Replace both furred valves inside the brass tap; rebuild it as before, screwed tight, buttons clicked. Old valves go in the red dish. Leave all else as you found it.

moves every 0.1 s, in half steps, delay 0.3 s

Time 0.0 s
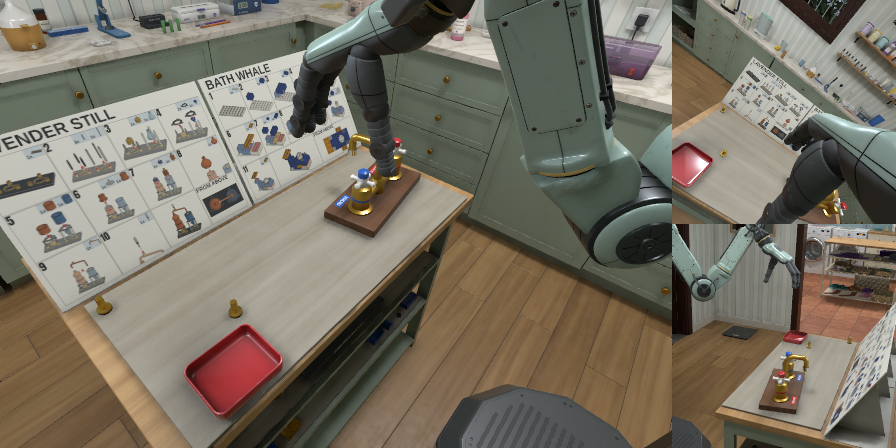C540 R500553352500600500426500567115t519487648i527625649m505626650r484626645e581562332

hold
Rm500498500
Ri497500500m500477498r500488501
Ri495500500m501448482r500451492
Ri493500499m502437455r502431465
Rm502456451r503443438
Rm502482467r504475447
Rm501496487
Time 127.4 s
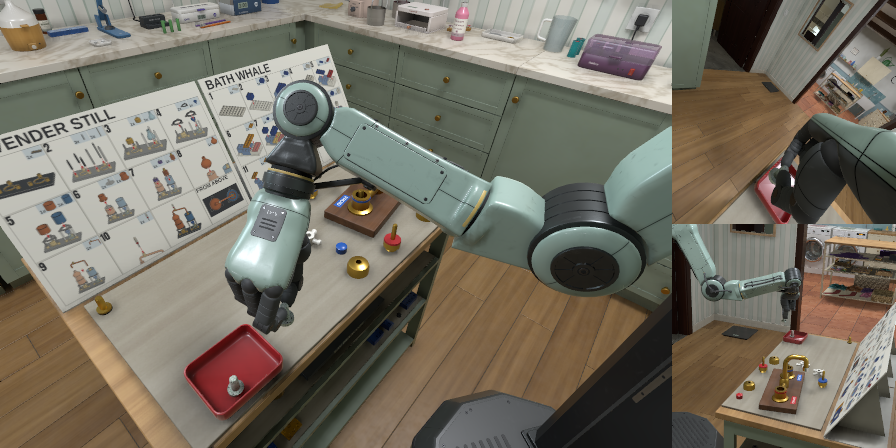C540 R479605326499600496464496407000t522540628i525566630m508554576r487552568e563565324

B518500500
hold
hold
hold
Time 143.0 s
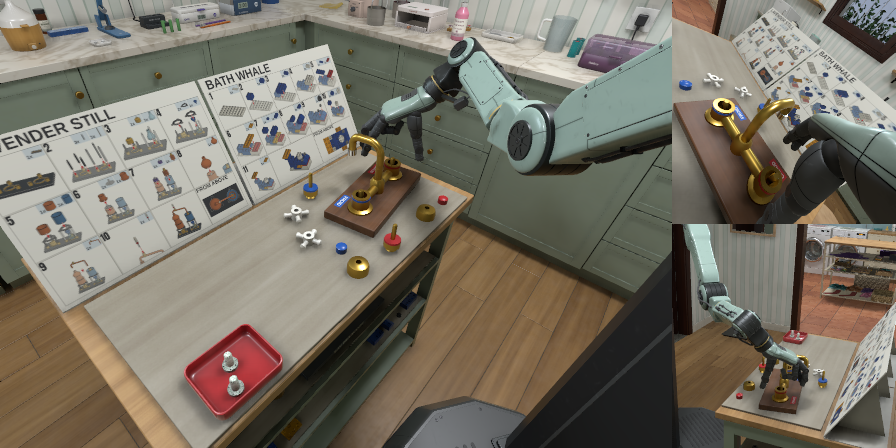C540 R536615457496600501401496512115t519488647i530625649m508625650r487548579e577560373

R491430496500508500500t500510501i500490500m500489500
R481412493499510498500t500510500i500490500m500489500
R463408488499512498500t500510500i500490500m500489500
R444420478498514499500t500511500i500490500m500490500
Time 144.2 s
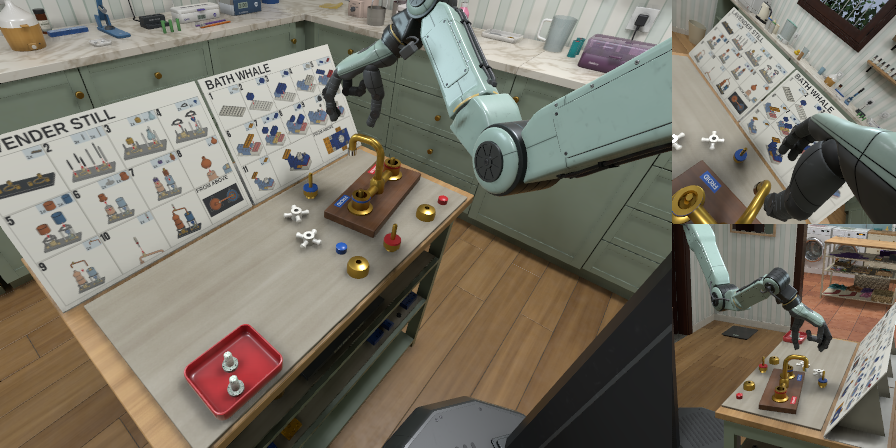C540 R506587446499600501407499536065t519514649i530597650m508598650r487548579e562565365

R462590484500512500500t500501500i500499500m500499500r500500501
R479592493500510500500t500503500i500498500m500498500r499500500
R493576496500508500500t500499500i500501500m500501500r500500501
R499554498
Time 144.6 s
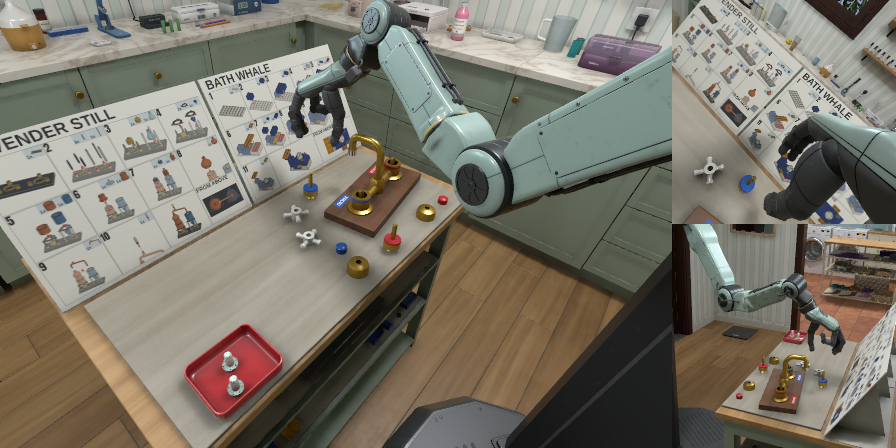C540 R488598439500600500412500548062t520516649i530596650m508597650r487548579e555568357

R502528499m500501500
hold
hold
hold
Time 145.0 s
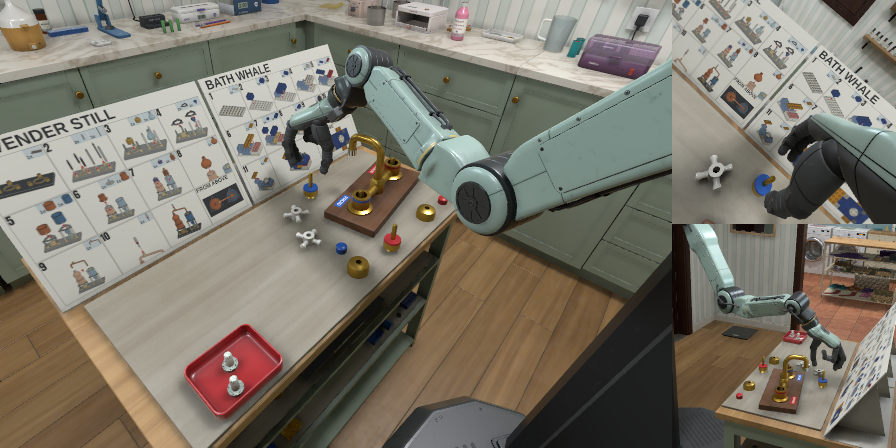C540 R485614438500600499415501553060t520517649i531595650m508596650r487548580e555571353

R500518500t500502500i500498500m500498500
R502534499t500505500i500495500m500495500
R502544499
R502546499t500505500i500495500m500495500
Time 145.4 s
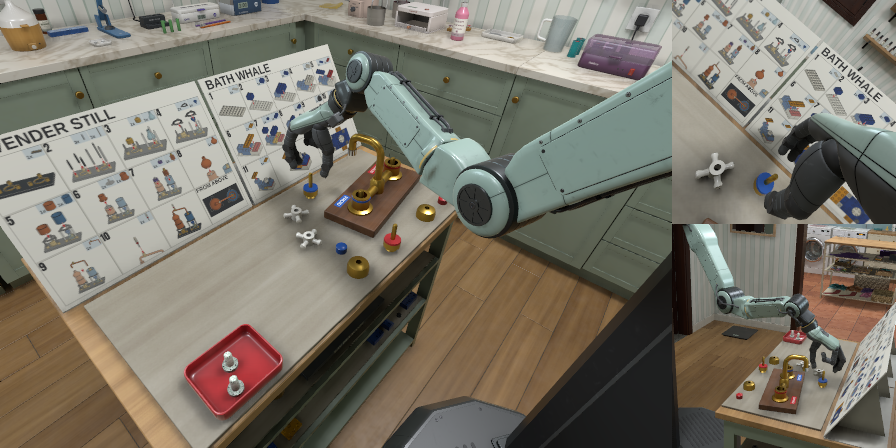C540 R485615438500600500415500553061t520516649i531596650m508596650r487548580e555571353

R502542499t500504500i500495500m500495500
R500534500t500504500i500495500m500495500
R500526500t500504500i500495500m500495500
R499520498t500504500i500495500m500495500
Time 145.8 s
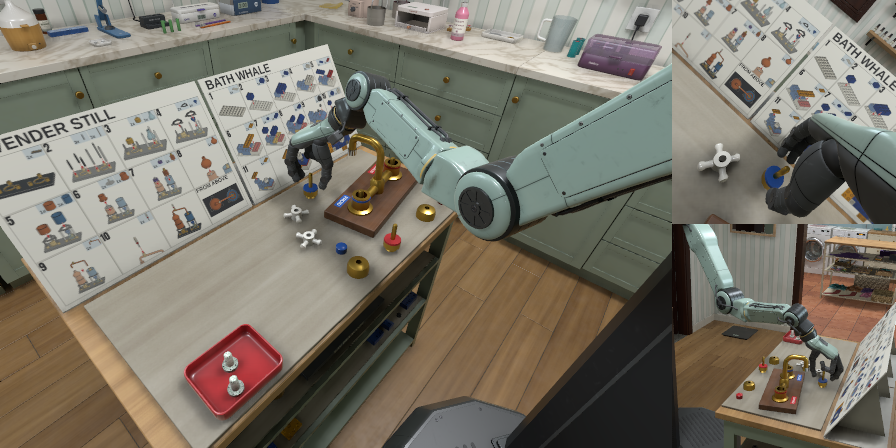C540 R486625438500600500415500552049t520522649i530590650m508590650r487548580e556572352

R500512500t499505500i500495500m500495500
Rt499505500i500495500m500495500
Rt500505500i500495500m500495500
Rt500500499i500495500m500495500
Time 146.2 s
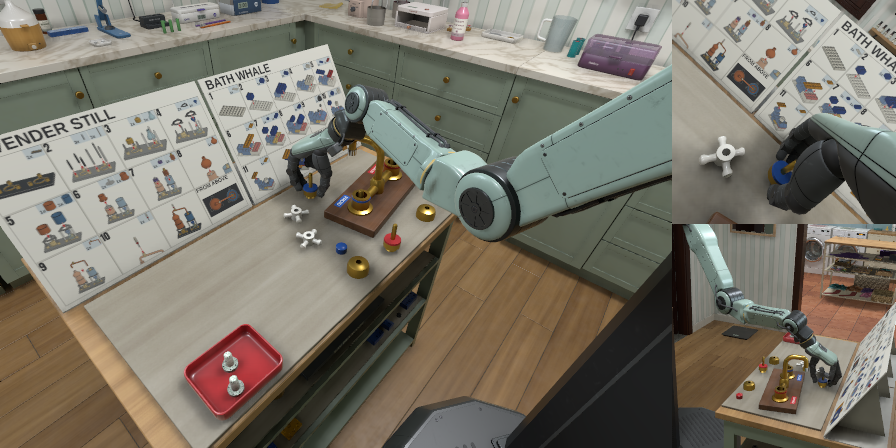C540 R486630438500600500415500552037t520527649i530583650m508584650r487548580e556572352

R500498500500502500500t500502500i500499500m500499500
Rt501510498i500497499m500498499r500500499
Rt502518496i499494498m500495498r500500496
Rt502522494i499490497m500492496
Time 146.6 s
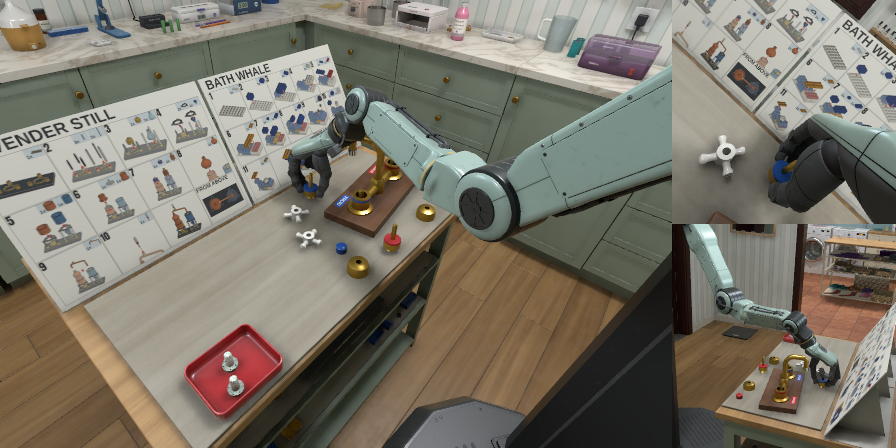C540 R486631438500600500415500553031t519528649i531578650m508578650r487548580e556572352

Rt501519495m500491496r500500496
R499496498t501519495i498489497m500490496r500500497
R499482498500498500500r500500497
R502464499500494500500r500500497
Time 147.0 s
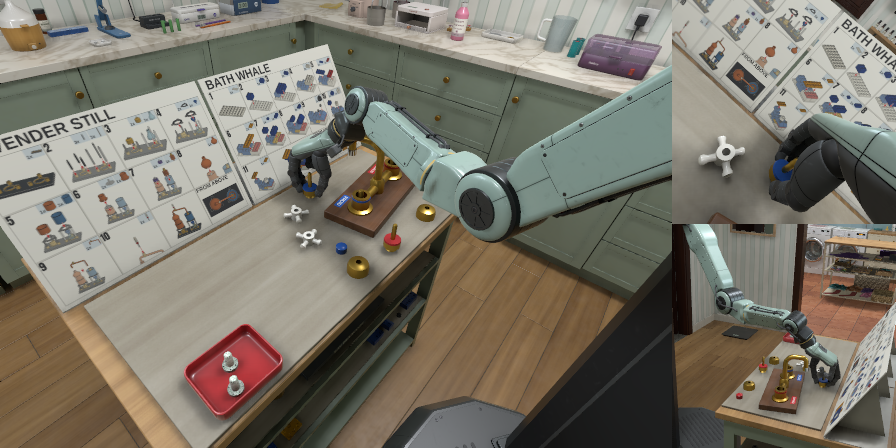C540 R486631438500600500415500553028t520532648i531579650m508579650r487548576e556572352

R508440498500482500500r500501497
R516424491500466500500m499491497r500501497
R534424480500454500500
R551436467498444501500r500501497
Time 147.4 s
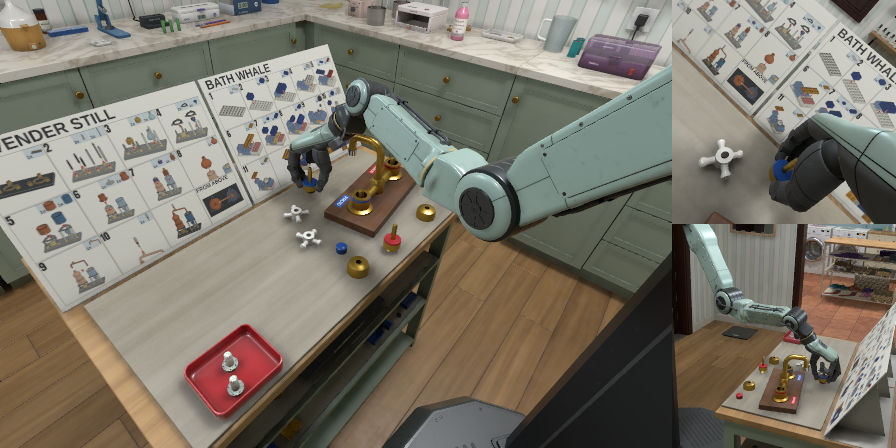C540 R486625438500600500413500550028t519532649i531579650m508578649r487548572e556572352

R569458456498438501500
R581478450498436499500
R583494449498440499500r499502499
R574500454498450499500
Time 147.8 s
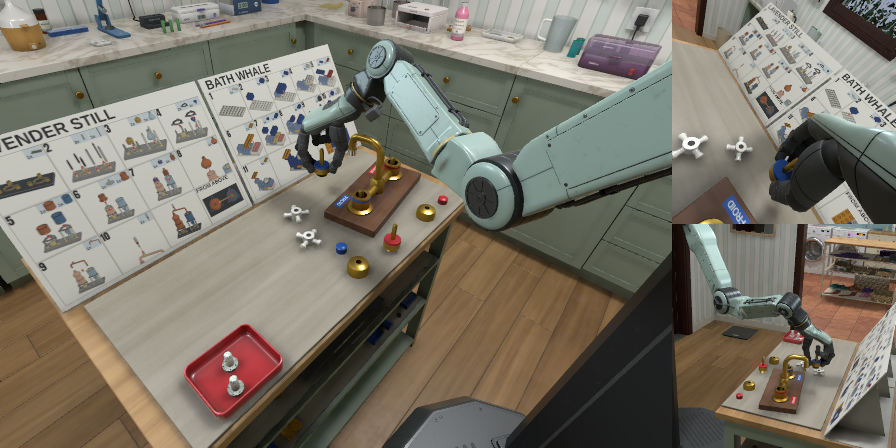C540 R495610433500600501401500515028t519532648i531579650m507578649r487550569e559571355

R556506463498466499500
R539508475496480499500
R520506488
R505502496
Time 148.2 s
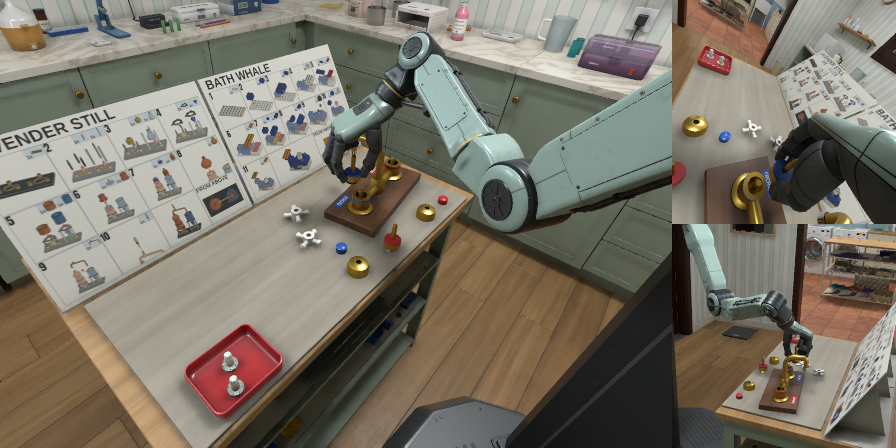C540 R511609422500600501403500475028t519532649i531579650m507578649r486552567e566572355

hold
hold
R502504499
R504510499
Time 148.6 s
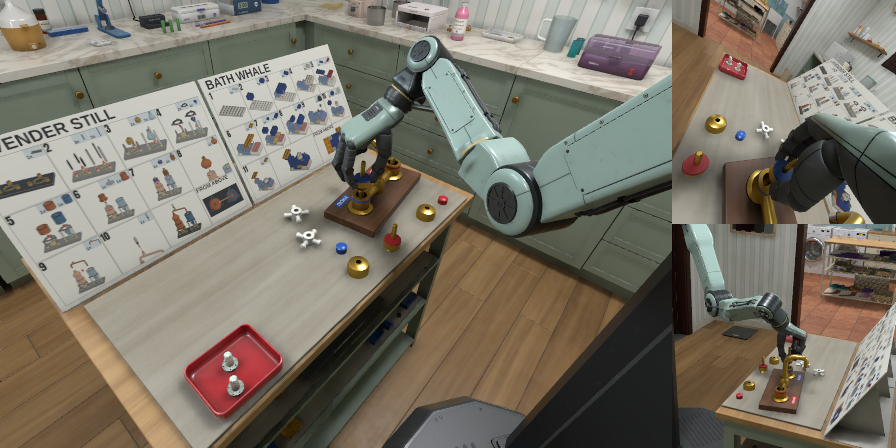C540 R515610420500600500405500469028t519532649i531579650m507578649r486552567e567573355

R504516499
R502520499
R500524500
R500524500502502499500
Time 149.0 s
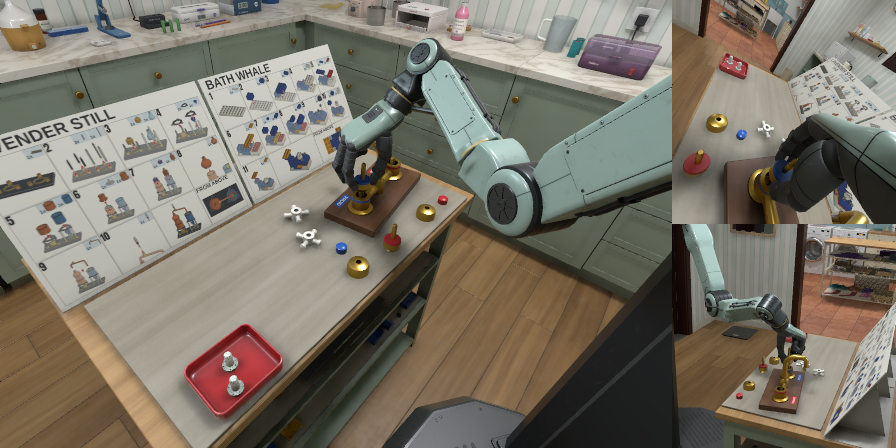C540 R515612420500600500405500469028t519532648i531579650m507578649r486552567e568573354

R499514498502514499500
R499502498500528500500
R500502500500542500500
R500502500500554500500
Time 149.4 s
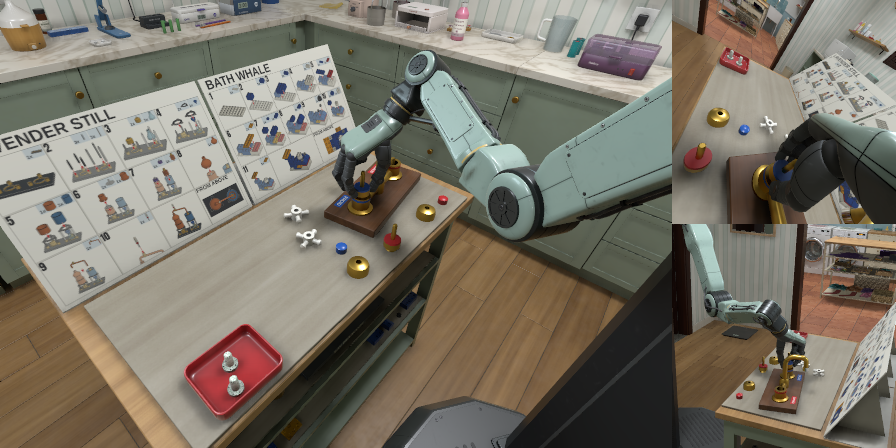C540 R515617420500600500404500471028t519532649i531578650m507578649r486552567e568574353

R499502498500562500500
R499502498502562499500
R500500500502540499500
hold
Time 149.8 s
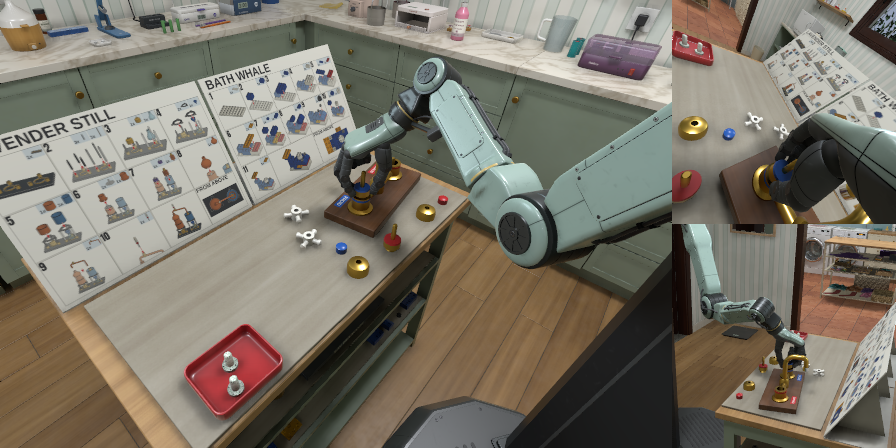C540 R515617420500600499400500506027t519532649i531578650m507578649r486552567e570579345

R500502500500502500500
hold
Rt502515497i499492498m500494498
Rt501505499i500497499m500498499
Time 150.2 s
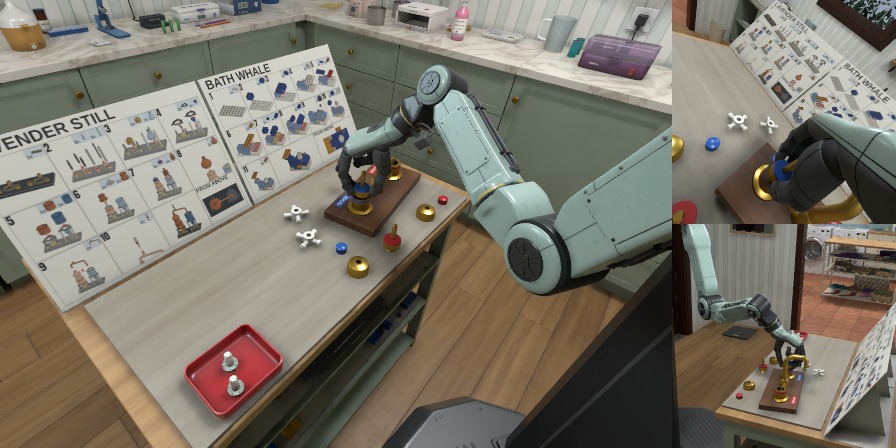C540 R515617420500600500404500529028t518532649i531578650m507578649r486552567e572583337

R500504500t500499500i500501500m500501500
hold
Ri500501500m500501500
Rt500499500i500501500m500501500
R500502500500498500500t500497500i500503500m500503500
R500500500500490500500t500496500i499504500m500504500
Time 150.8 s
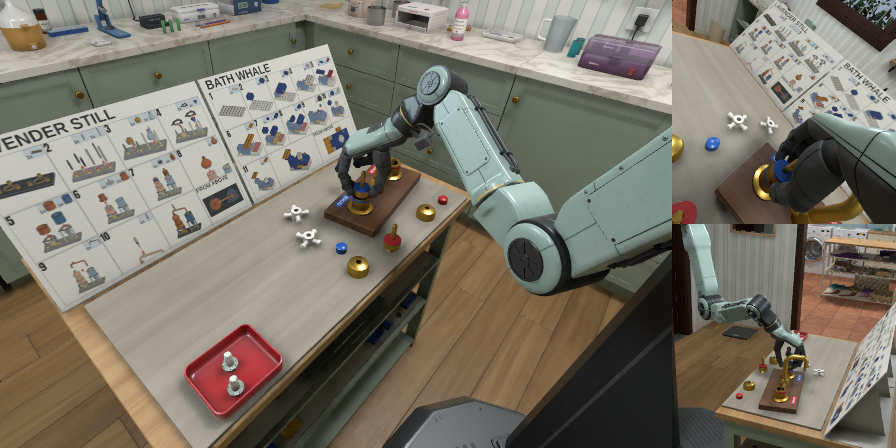C540 R515617420500600500404500529031t518530649i531580650m507580650r486552567e572583337

R500498500500480500500t500497500r500499501
R500500500500470500500t501500500i500502500r500498506
R500500500500462500500r501497508
R500500500500456500500m501501500r501497508
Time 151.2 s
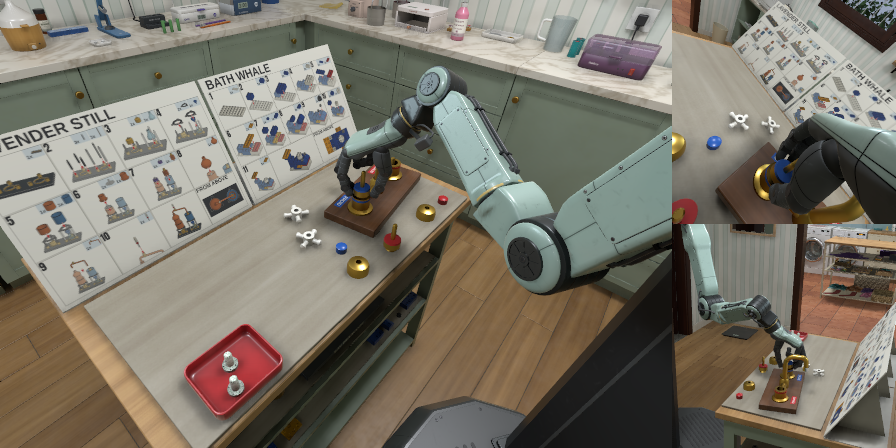C540 R515617420500600500403500526037t518527649i531583650m507583650r486552567e572582338

R499498502500456500500r500499506
R497492511500472500500r500500504
R495488520
R483492515
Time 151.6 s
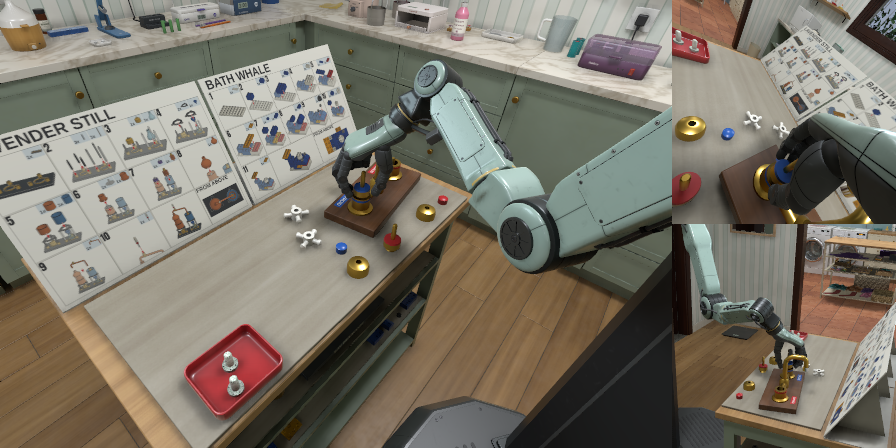C540 R516617420500600500400500498039t519527649i531585650m508584650r487549575e570579345

R473496506r500500501
R487500489
R505500474t501504500
R506500463t503506499
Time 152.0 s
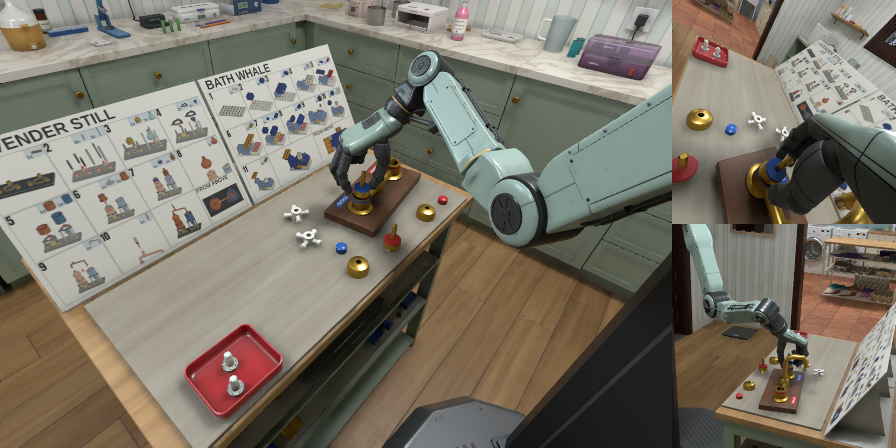C540 R514616423500600500401500486039t519527649i531585650m508585650r487548579e568575352

R501500460t505508499
R519500470t506510499
R540500487t504511499
R531502514t502504500
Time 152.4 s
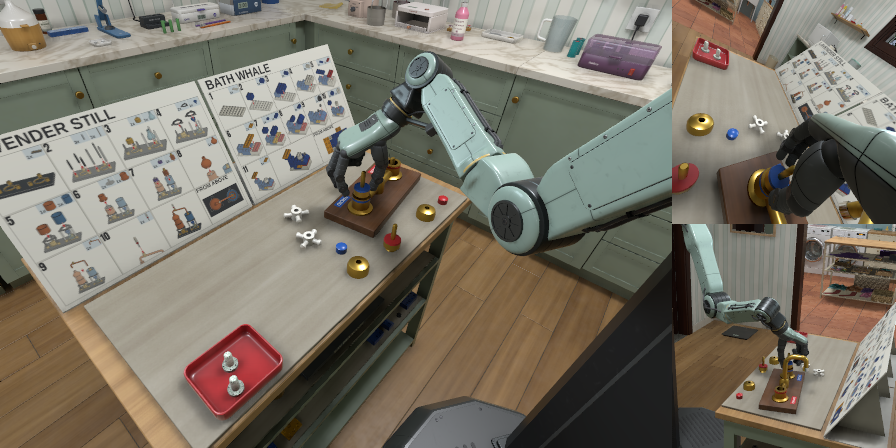C540 R513616419500600501401500486045t515521649i531585650m508585650r487548580e569577348

R505500540t499498500
R496500553m499496499
R493500550t498497500m499494499
R475500524
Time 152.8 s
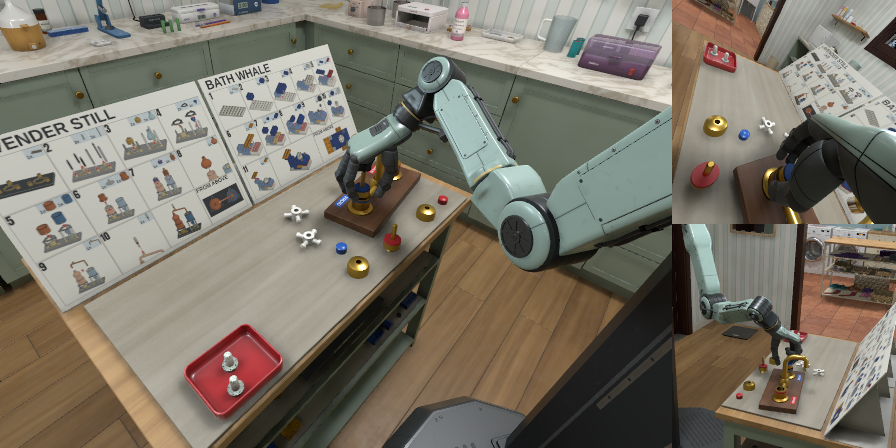C540 R518616416500600501401500486036t521531648i531585650m509589650r487548580e571579345

R459500493i499494499m500499500
R476498474m500501500
R501500466500500500500i500499500
R504500462t504504500i500501500
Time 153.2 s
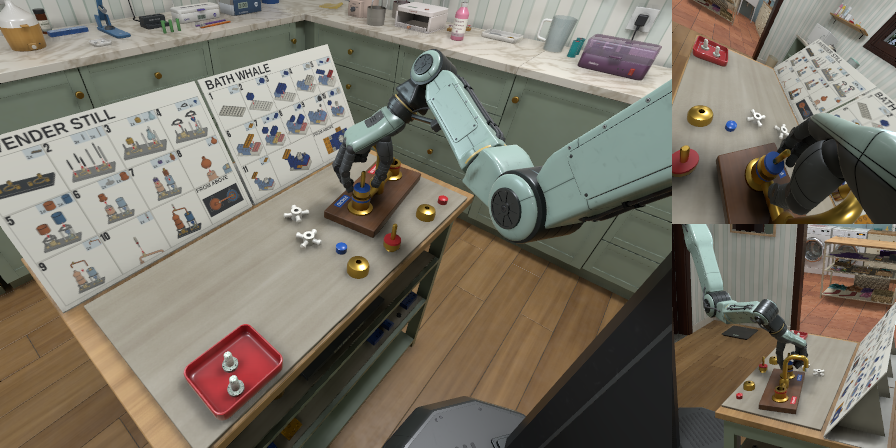C540 R515616425500600500401500486038t520528648i531586650m508584650r487548580e569574353

R501500460t506506500
R519500472t506509500
R540500489t504510499
R532502516t501504499
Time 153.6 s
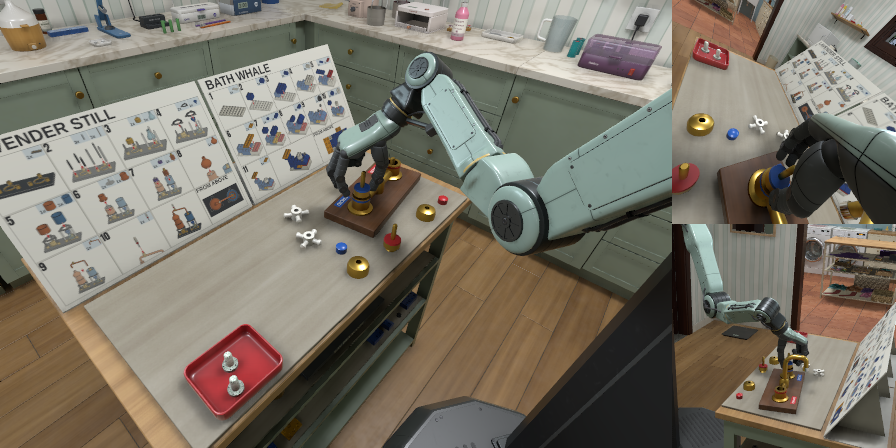C540 R513616419500600500401500486044t515521649i531584650m508585650r487548580e569577348

R505500540t499499500
R496500553m500495499
R493500550
R475500524t499499500i499496500
